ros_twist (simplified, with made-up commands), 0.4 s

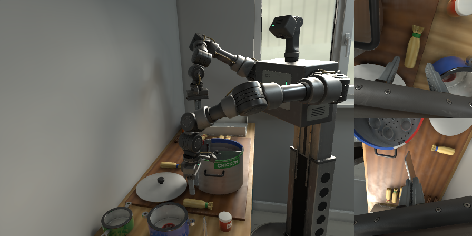R 475 -184 328, 1 -1 -100, 99 -14 1, 2. L 632 160 111, 0 0 -100, 55 83 0, 56. Base. Camera 887 1012 709, -23 -92 -31, -96 26 -9

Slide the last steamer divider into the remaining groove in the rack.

right_twist: {linear: {x: -0.027, y: 0.231, z: 0.006}, angular: {x: 0.01, y: 0.03, z: 0.21}}
right_gripper: {position: 0.000}
left_twist: {linear: {x: 0.027, y: -0.023, z: -0.072}, angular: {x: 0.00, y: 0.00, z: 0.00}}
left_gripper: {position: 0.056}
cmd_vel: {linear: {x: 0.000, y: 0.000}, angular: {z: 0.000}}
